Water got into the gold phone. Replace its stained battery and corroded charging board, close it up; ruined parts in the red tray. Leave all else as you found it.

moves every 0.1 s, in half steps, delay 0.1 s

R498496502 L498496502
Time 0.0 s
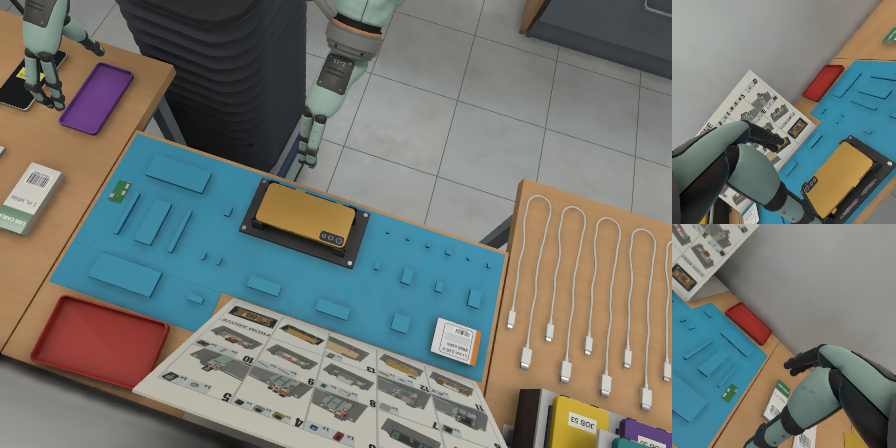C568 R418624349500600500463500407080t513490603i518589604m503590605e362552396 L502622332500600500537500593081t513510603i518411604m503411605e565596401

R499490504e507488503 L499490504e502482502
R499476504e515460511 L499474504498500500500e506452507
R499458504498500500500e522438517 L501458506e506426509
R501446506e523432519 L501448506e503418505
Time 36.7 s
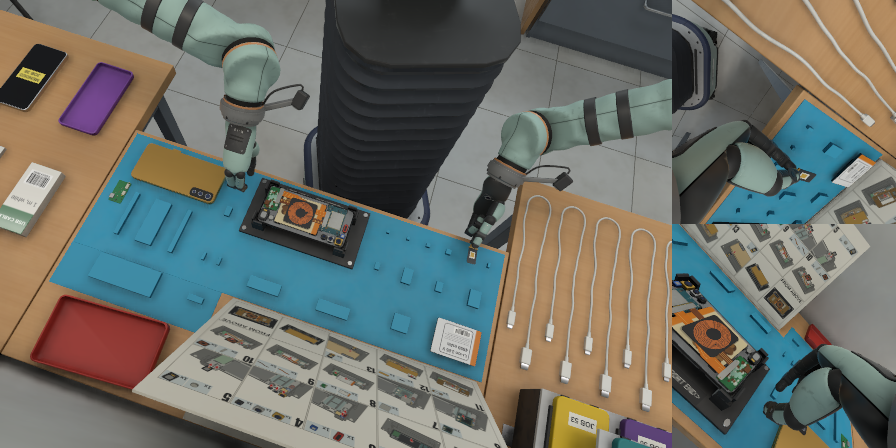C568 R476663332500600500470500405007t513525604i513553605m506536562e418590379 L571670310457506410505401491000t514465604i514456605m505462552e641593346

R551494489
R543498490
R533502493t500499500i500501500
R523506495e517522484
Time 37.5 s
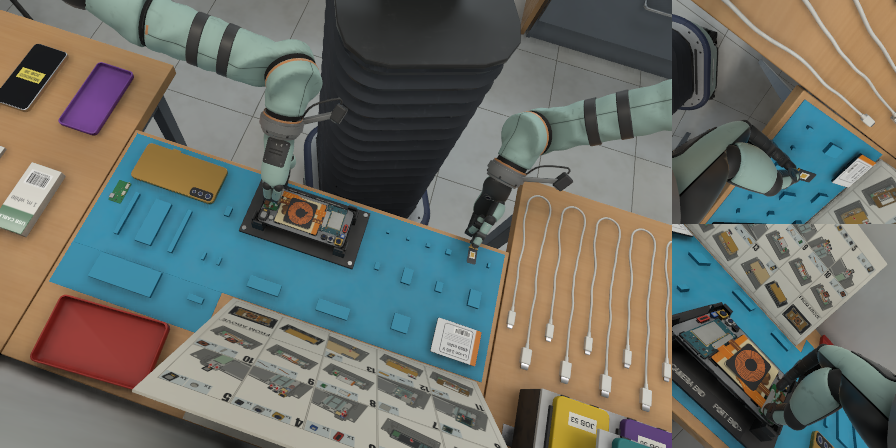C568 R487665329500600500470500405010t512523605i513555605m505536563e425601373 L571670310457506410505401491000t514465604i514456605m505462552e641593346

R500504502
R500512502
R500512502
R500506502
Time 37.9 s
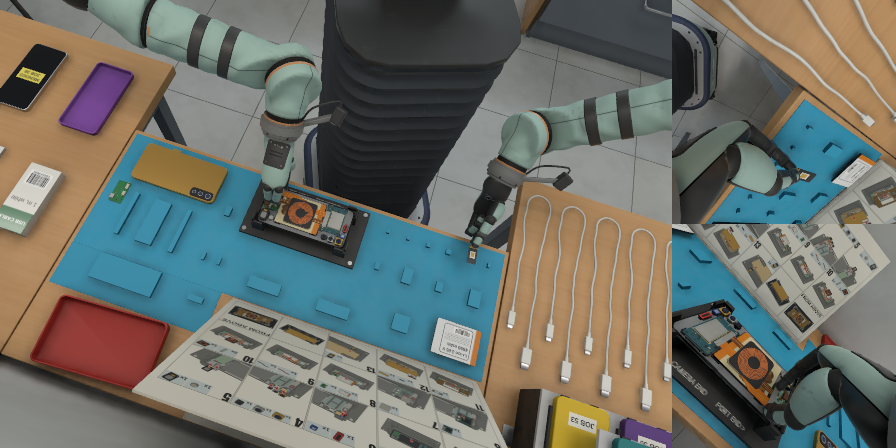C568 R487667329501600500470500405010t512523605i513555605m505536563e425603373 L571670310457506410505401491000t514465604i514456605m505462552e641593346

R500502502
hold
hold
Rt500505500i500495500
Rt501505499i501495499m500500499
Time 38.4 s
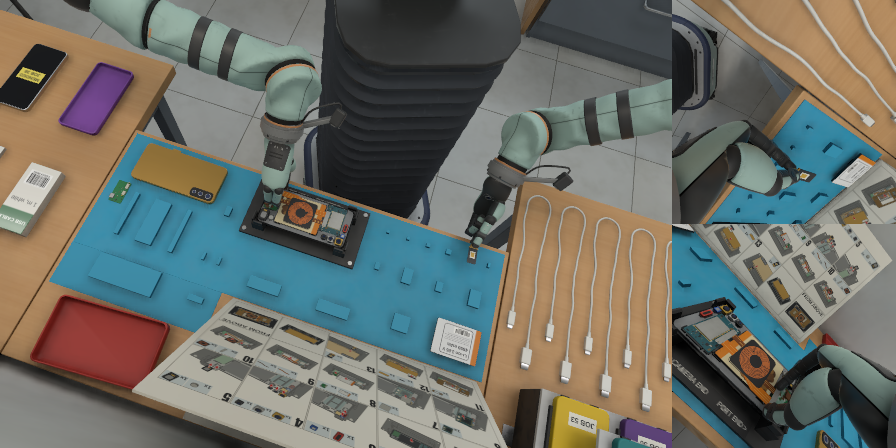C568 R487668329501600500470500405010t512523605i513555605m505536563e426603373 L572670310457506410505401491000t514465604i514456605m505462552e641593346

Rt501510497i501490497m500500497
Rt501512496i502486495
Rm500500497
Rm500500497
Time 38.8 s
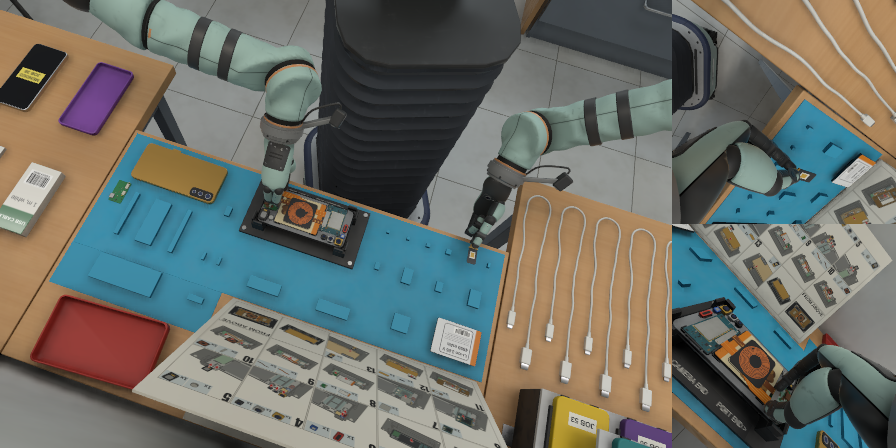C568 R487668328501600500470500405007t513526604i513554605m505537559e426603373 L571670310457506410505401491000t514465604i514456605m505462552e641593346

hold
Rm500500497
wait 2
Rm500500498
hold
R501496504
R501494504m500501498
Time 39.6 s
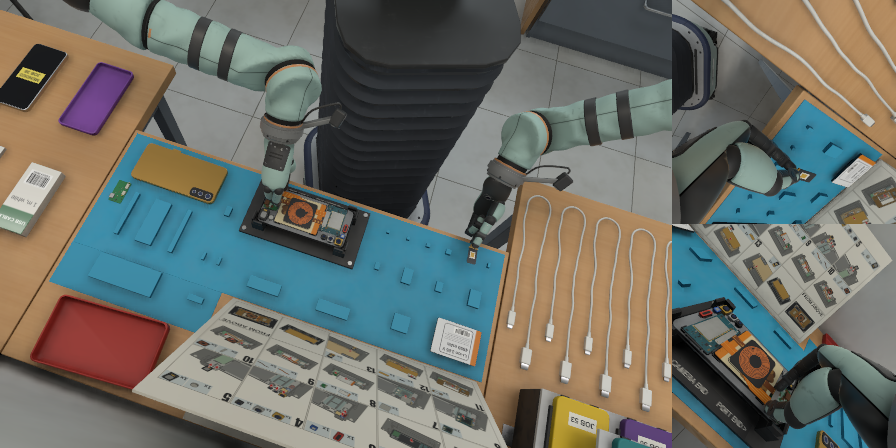C568 R487668328501600500470500405007t513526604i513554605m506537555e425603373 L571670310457506410505401491000t514465604i514456605m505462552e641593346

hold
R500492502
R500492502i500497499
R500492500t500493503i499507503m500499509
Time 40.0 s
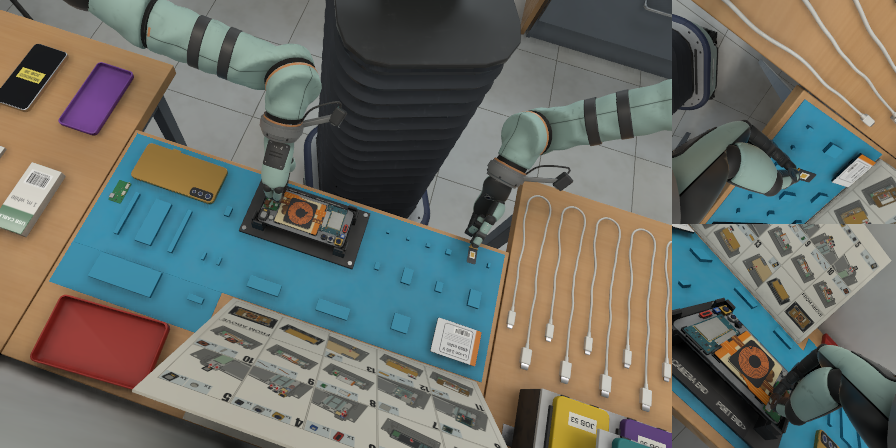C568 R487667329501600500470500405000t513534602i514544602m506538553e425602373 L571670310457506410505401491000t514465604i514456605m505462552e641593346

Rt500495502i499506502
Rt500494502i499507502
Rt499496501i499504501m500500502
Rt499493501i499506501m500500501 Lt502491497i501509497
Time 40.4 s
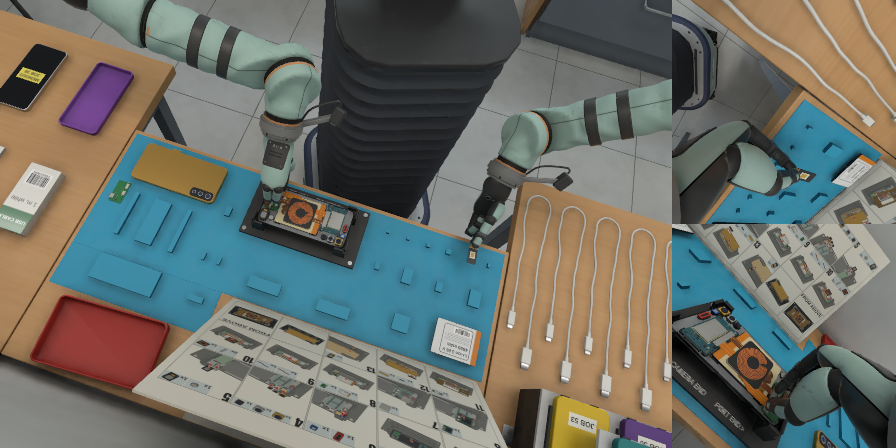C568 R487667328501600500470500405003t513528604i513551605m506537562e425602373 L571670310457506410505401491000t514465604i514456605m505462552e641593346

hold
Rt500496500
hold
hold
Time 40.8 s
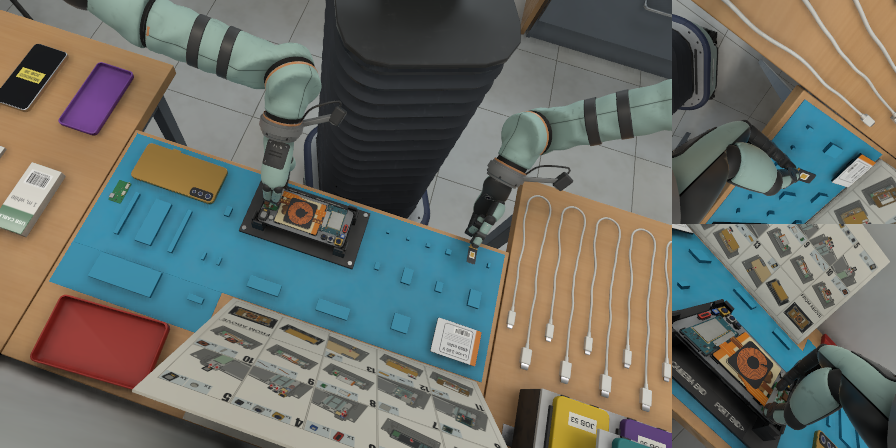C568 R487667329501600500470500405010t512523605i512555605m506537562e425602373 L571670310457506410505401491000t514465604i514455605m505462552e641593346

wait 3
R500500502
R500502500498500502500
R500504500
R500504502
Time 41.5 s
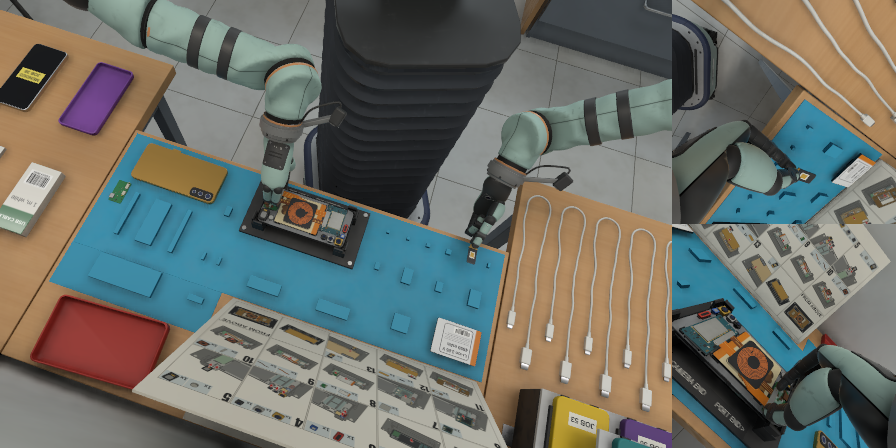C568 R487667328500600499470499405010t512523604i512555605m506537562e426603373 L571670310457506410505401491000t514465604i514455605m505462552e641593346

R500502502
R500500502
hold
hold
Rt500504500i500496500
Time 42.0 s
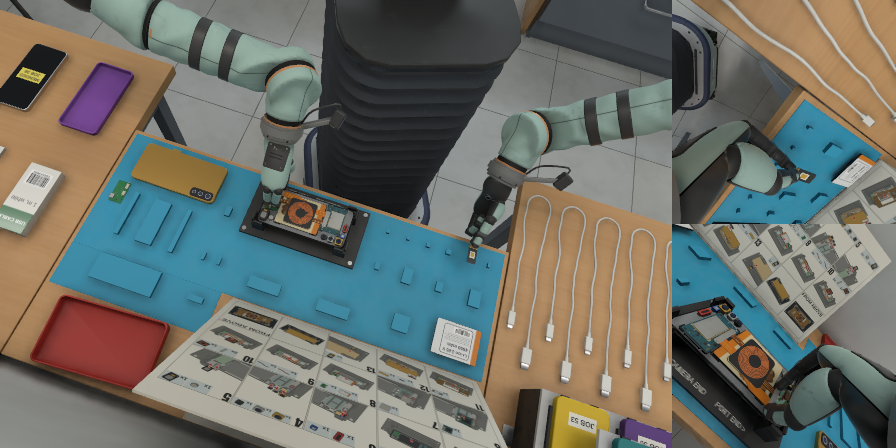C568 R487668328500600499470499405010t512523604i512555605m506537562e426603373 L572670310457506410505401491000t514465604i514455605m505462552e641593346

R500500502t500505500i500495500
hold
Ri501495499 Lt501492497i502510496
Rt501509498i502490497m500500498
Rt501513496i502486495m500500497
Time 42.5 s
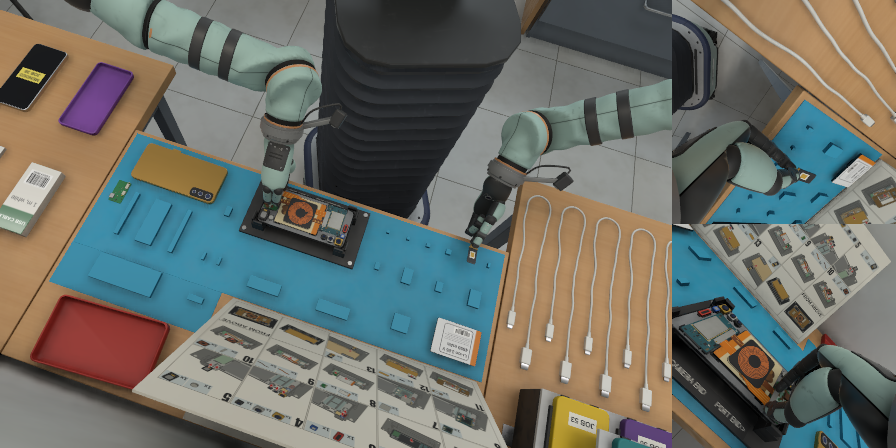C568 R487668328500600499470499405007t512525605i513553606m506537562e426603373 L572670310457506410505401491000t514465604i515456605m505462552e641593346

hold
Rm500500497
hold
Rm500500497
hold
